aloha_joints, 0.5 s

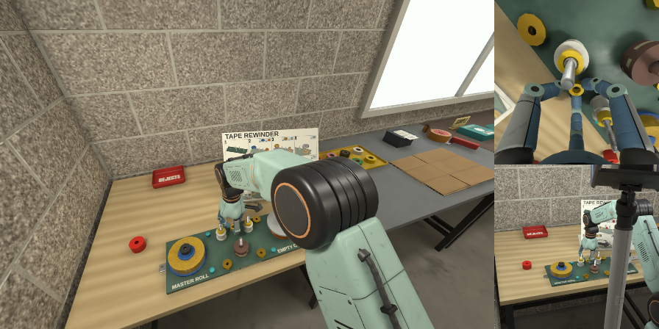R joints -23 36 79 -5 56 -111, 516 226 15, 0 0 -100, -72 69 0, 19, tips 0 -17 146, 14 8 146, -17 9 146. Torso joints 185. Base. Camera 65 205 619, 81 -5 -58, -6 -100 0
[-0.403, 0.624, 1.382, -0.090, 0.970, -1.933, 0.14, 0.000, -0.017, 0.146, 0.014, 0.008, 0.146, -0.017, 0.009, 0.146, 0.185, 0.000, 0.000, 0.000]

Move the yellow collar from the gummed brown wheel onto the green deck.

[-0.403, 0.623, 1.384, -0.090, 0.969, -1.932, 0.20, 0.000, -0.023, 0.146, 0.019, 0.011, 0.146, -0.022, 0.013, 0.146, 0.185, 0.000, 0.000, 0.000]
